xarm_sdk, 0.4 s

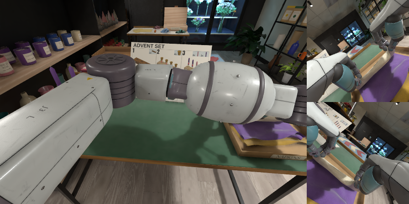R 710 -528 87, 31 1 -95, 93 18 31, 0, tips 22 50 152, 30 68 154, 7 64 152. L 693 -349 81, 30 1 -95, -94 17 -30, 0, tips 22 -53 151, 31 -68 153, 6 -66 152. Base. Head 4 37. Camera 263 6 447, 80 6 -60, 7 -100 0
right.set_servo_cartesian([709.6, -528.2, 87.4, 162.0, 2.9, 99.8])
right.set_gripper_position(0)
right.move_thumb(22.2, 50.5, 151.8)
right.move_index(29.5, 68.3, 153.9)
right.move_middle(6.5, 63.7, 151.9)
left.set_servo_cartesian([693.4, -348.9, 80.6, -162.6, 3.3, -99.4])
left.set_gripper_position(0)
left.move_thumb(21.7, -52.8, 150.7)
left.move_index(30.6, -68.3, 153.1)
left.move_middle(5.9, -65.8, 151.5)
base.move(0.0, 0.0, 0.0)
head.move(4.0, 37.0)

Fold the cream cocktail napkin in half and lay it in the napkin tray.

right.set_servo_cartesian([691.9, -528.2, 69.4, 160.1, 3.2, 99.7])
right.move_thumb(24.5, 72.2, 142.8)
right.move_index(29.1, 53.5, 148.0)
right.move_middle(5.9, 61.4, 151.2)
left.set_servo_cartesian([675.1, -348.7, 61.8, -161.3, 3.6, -99.3])
left.move_thumb(24.0, -70.7, 143.0)
left.move_index(29.6, -55.6, 148.0)
left.move_middle(6.1, -64.5, 150.7)
base.move(0.0, -0.1, 0.0)
